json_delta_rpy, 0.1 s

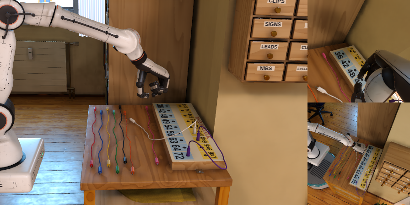R 624 191 914, -1 4 -100, 89 45 1, 3, tips 24 48 154, 25 85 157, 9 61 105, -14 57 94, -30 55 85. Base. Camera 454 -1250 1438, 12 93 -35, 99 -11 5

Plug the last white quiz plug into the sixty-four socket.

{"arm": {"position": {"x": -14.3, "y": 8.6, "z": -18.1}, "rotation": {"roll": 2.3, "pitch": 1.3, "yaw": -0.1}}}
